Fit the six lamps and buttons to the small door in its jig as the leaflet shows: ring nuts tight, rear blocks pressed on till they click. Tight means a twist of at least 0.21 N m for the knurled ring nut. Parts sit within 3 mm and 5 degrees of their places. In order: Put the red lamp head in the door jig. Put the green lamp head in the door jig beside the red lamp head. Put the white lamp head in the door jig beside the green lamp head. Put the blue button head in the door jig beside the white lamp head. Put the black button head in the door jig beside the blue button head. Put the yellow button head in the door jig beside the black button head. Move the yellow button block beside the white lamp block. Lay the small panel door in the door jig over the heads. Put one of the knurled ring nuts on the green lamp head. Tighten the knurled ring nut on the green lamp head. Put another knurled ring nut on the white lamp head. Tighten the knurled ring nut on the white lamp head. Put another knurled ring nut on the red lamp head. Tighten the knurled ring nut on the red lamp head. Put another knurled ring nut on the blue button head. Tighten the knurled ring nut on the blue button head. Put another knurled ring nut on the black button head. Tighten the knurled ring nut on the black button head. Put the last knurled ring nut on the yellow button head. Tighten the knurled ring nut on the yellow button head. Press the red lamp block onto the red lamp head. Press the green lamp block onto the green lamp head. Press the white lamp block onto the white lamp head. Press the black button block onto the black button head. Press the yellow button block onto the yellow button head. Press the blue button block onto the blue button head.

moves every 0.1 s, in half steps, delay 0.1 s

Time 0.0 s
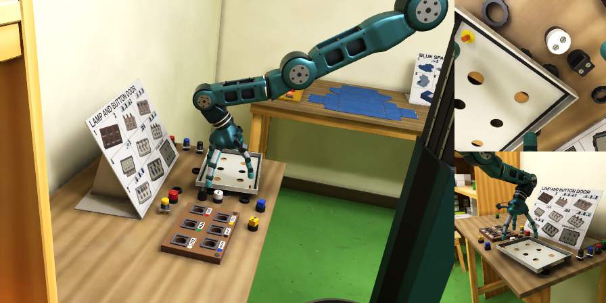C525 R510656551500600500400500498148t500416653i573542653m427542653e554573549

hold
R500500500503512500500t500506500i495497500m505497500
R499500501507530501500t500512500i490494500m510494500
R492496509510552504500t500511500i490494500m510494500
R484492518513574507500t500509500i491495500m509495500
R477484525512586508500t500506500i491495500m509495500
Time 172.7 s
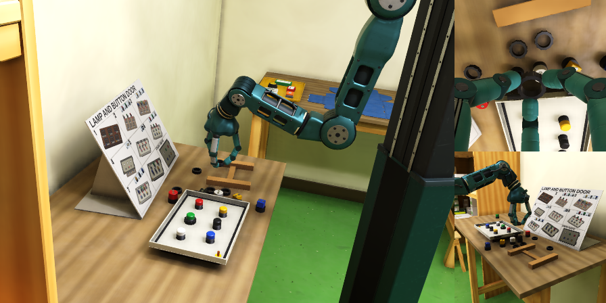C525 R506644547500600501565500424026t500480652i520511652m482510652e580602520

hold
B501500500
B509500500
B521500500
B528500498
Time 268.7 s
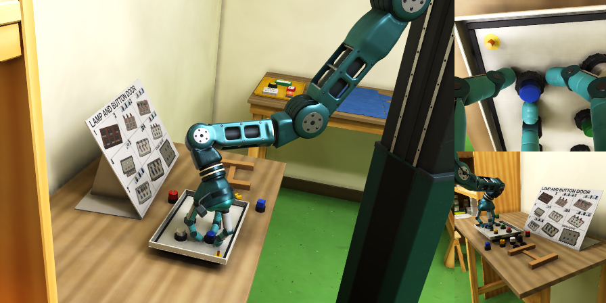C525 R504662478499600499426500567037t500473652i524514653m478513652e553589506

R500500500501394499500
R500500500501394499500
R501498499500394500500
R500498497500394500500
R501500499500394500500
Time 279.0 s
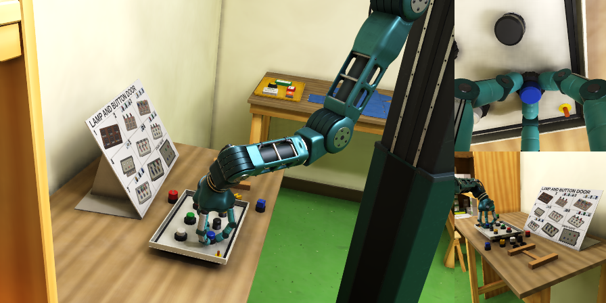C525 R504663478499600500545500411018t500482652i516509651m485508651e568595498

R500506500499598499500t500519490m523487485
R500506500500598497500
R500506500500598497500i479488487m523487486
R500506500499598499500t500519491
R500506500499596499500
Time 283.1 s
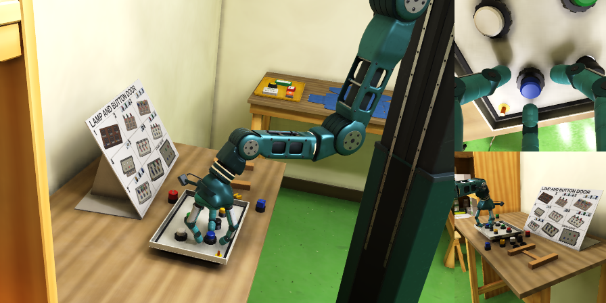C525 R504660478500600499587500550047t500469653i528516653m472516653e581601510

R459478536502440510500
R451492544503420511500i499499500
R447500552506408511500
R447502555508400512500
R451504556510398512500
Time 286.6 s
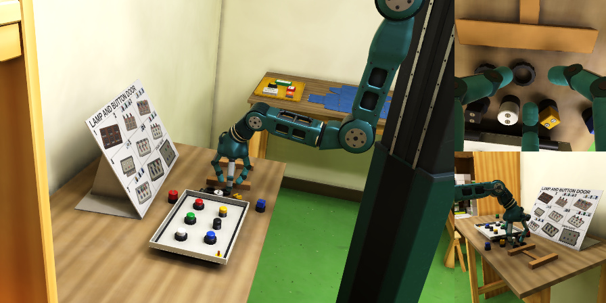C525 R516663551500600501584501445043t500470653i526515653m474515653e593602518

R486522498499496499500
R494528500
R500528500
R503522500
R501512499
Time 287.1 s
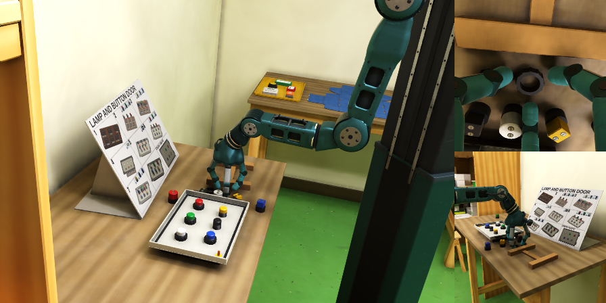C525 R514669550501600500585499447043t500470653i526515653m474515653e590602519

hold
hold
R500504500500500500500t500506500i495497500m505497500
R500500500t500511500i490494500m510494500
Rt500512500i489494500m511494500
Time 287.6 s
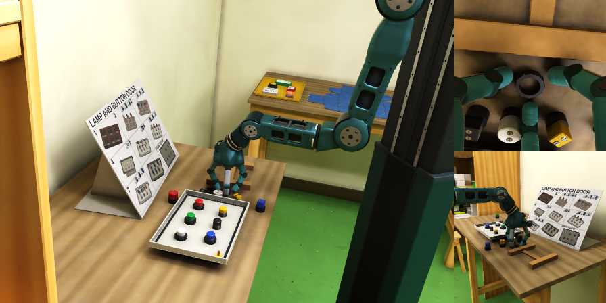C525 R514670550501600500585499447042t500471653i526515653m474515653e590602519

Rt500512500i489494500m511494500
R500500500t500501499i497498498m503498498
R500498500t500504496i492496495m507496495
R500494500t500508494i488493492m512493492
R500486500i489494494m511494494
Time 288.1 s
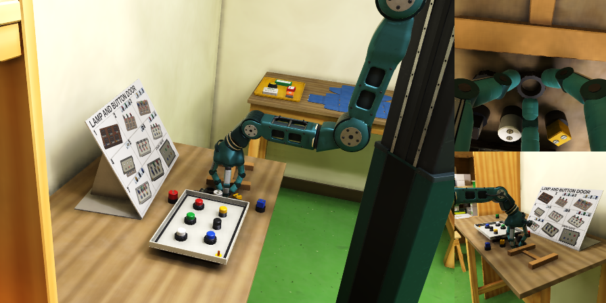C525 R514670550501600500585499447027t500479653i519511653m480511653e590602519

R501478499
R501468499
R500464500
R500466500
R499478501
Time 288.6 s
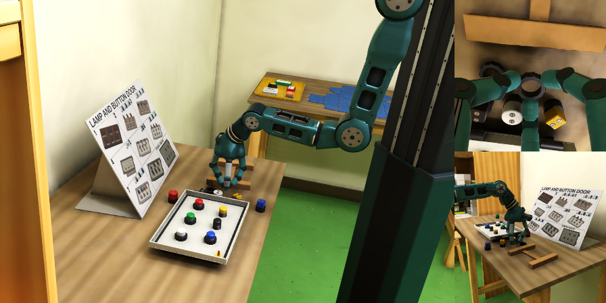C525 R514663550500600500585500447026t500480652i519511652m481511652e591602519

hold
hold
hold
R500478494500498500500
R498456485500494500500
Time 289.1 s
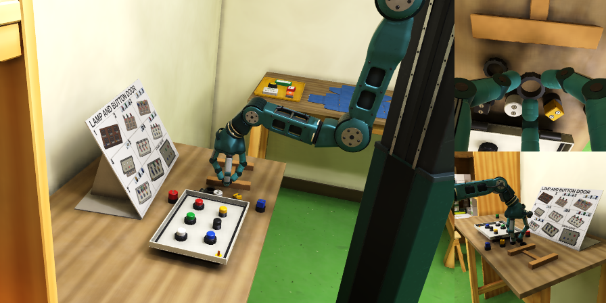C525 R514660550501600500585499447026t500480652i519511652m481511652e591602519

R492450455500486500500
R487454426500476500500
R483468403500470500500
R480484392499466499500
R481490388499464499500
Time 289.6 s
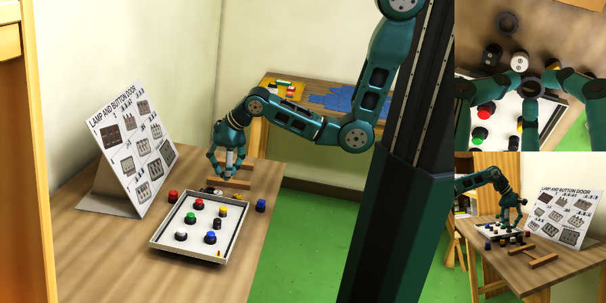C525 R511649536500600501592500462026t500480652i519511652m481511652e592602518

R480490389499464501500
R480492389499464501500
R481492390497466500500
R480492392497468500500
R480492395497470500500
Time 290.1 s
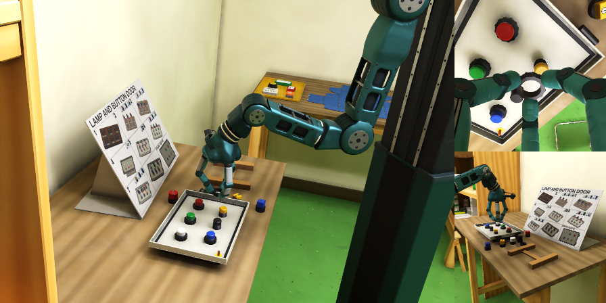C525 R506646505500600501600500494026t500480652i519511652m481511652e587602514

R482492407499474499500
R486492424499480499500
R491494442499486501500
R494496459499490501500
R496498480
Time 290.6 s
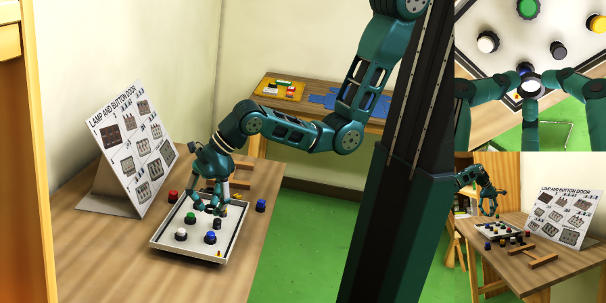C525 R502644482500600501599500516026t500480652i519511652m481511652e579600509

hold
R500500500
hold
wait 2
B496500495
B486500482
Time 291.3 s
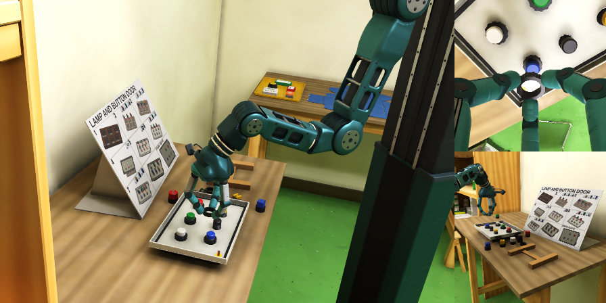C525 R501644479500600500598500518026t500480652i519511652m481511652e578600508

B475501469
R506496505 B473501468
B482500481
R503498500
hold
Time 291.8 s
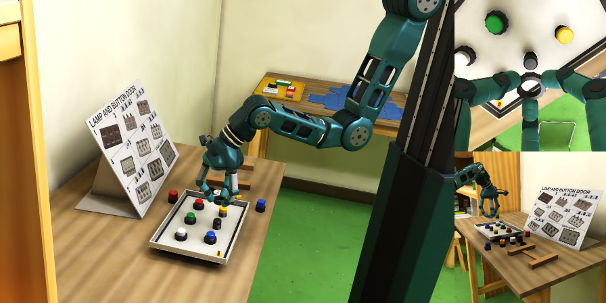C525 R509643494500600500600500510026t500480652i519511652m481511652e586600515

hold
hold
hold
hold
hold
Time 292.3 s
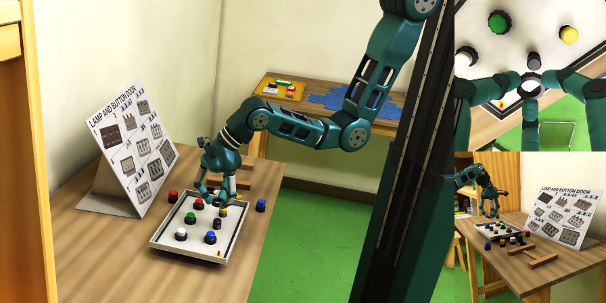C525 R507645493500600500600500510026t500480652i519511652m481511652e586600514

hold
hold
R491524498
R493544502
R497546503
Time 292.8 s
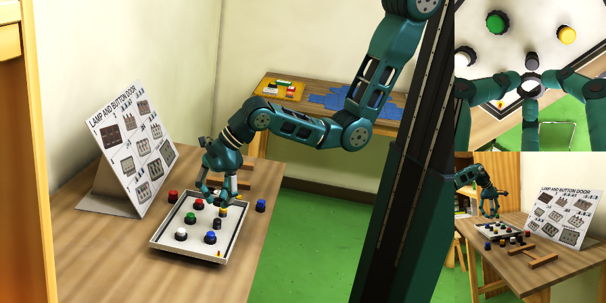C525 R507646493500600500600500510026t500480652i519511652m481511652e586600515

R500538500500500500500
R500522500
R499508499
hold
hold
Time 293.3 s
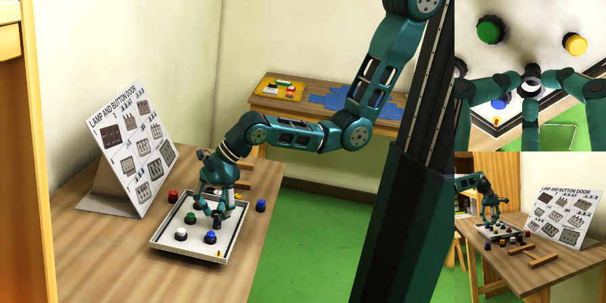C525 R506654493501600500600499510026t500480652i519511652m481511652e586600515

hold
hold
R500498500
hold
hold
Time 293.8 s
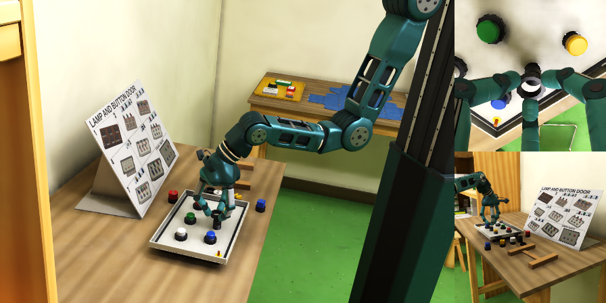C525 R506654493500600500600500510026t500480652i519511652m481511652e587600515

R503504500
R507510501499500501500
R507514501
R501516501
R499518499
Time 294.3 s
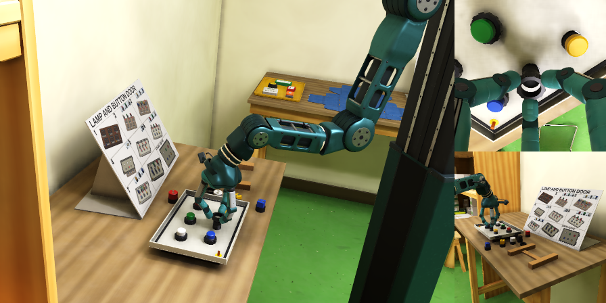C525 R507656493500600500600500510026t500480652i519511652m481511652e588600515

R499518499
R500518500
R500516500
R500512500
R500508500t500506498i491493495m509494496
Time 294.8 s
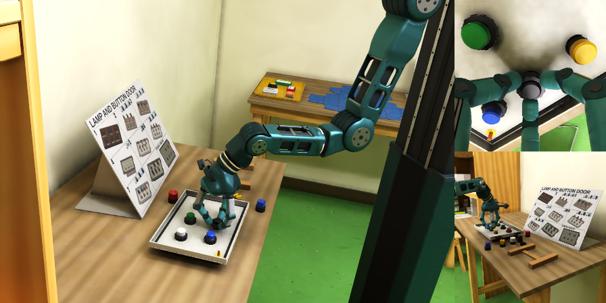C525 R507661493500600500600500510024t500481651i518510652m482510652e588600515

R500504500
R500502500
hold
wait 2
R500500500500538500500
R500500500500578500500
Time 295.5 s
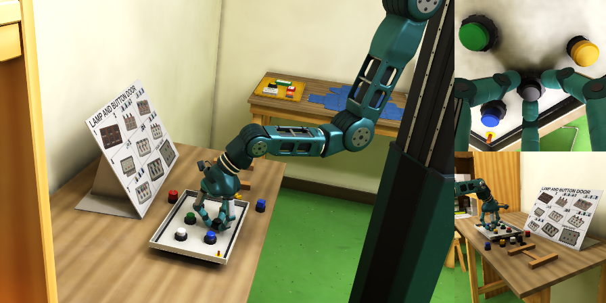C525 R507662493500600500600500506026t500479652i519511652m481511652e588600515

R500500500501598499500i490493495m510493495
R503500500501608499500i490493495m510493495
R503500500500612500500t500508496i490493495m510493495
R501502499500614500500i490493495m510493495
R501500499500614500500i490493495m510493495
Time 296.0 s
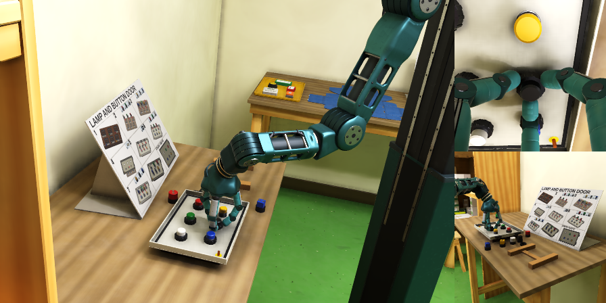C525 R507662493500600499562500421026t500479652i519511652m481511652e580597509

R501500499500614500500t500508497i490492495m510493495
R501500499500612497500i490492495m510493495
R503500497500612497500i490493495m510493495
R503500497499612499500i491493495m510493495
R501500499499612499500i491493496m510493495
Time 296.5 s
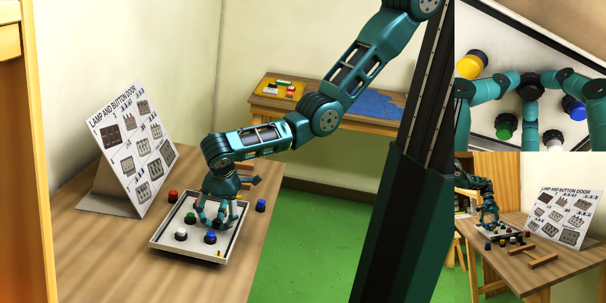C525 R508662493499600500461500408026t500479652i518511652m481511652e561587502

R501500499499614499500i491493496m510492495
R501500496499612499500i491493496m510492495
R500500497499612499500i491492495m510492495
R500500497499614499500i491493496m510492495
R500500497499614499500i491493496m511492495
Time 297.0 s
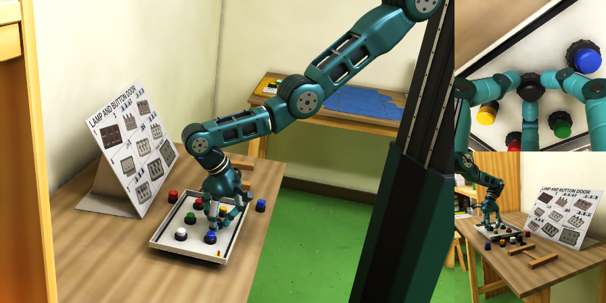C525 R508662493499600500401499490026t500479652i518511652m481511652e549578505

R500500497499612499500i491493496m510492495
R500500497497612500500i491493495m510492495
R499502499499612501500i491492495m510492495
R499502499500612500500i490492495m510492495
R499500499500614500500i491493495m510492495
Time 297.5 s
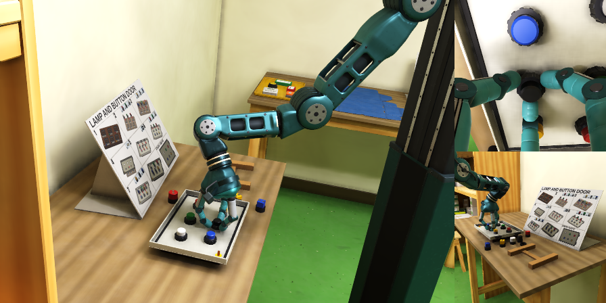C525 R508662493500600501443500582026t500480652i518511652m481511652e559587515

R499502499499614501500i491493495m510492495
R500502500499614501500i491493495m510492495
R500500500499612501500i491493496m510492495
R500502500501612501500i490492495m511491494
R500502500501608501500i490492495m511492494
